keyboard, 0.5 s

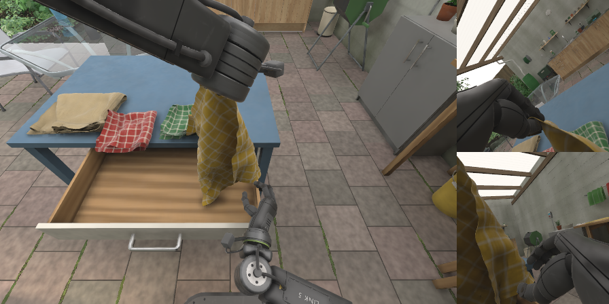R 62 483 270, -31 33 89, 78 -44 44, 28, tips 12 19 104, 18 60 105, 3 60 105, -10 60 102, -23 61 92. L -42 203 388, -17 85 50, 26 53 -80, 0, tips 12 -34 105, 19 -41 105, 2 -39 106, -11 -38 102, -23 -40 91. Base. Head 0 50. Camera 1325, 0 77 64, 100 0 0

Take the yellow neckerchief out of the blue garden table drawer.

R> a23 f10 w3 k1 e9 j9
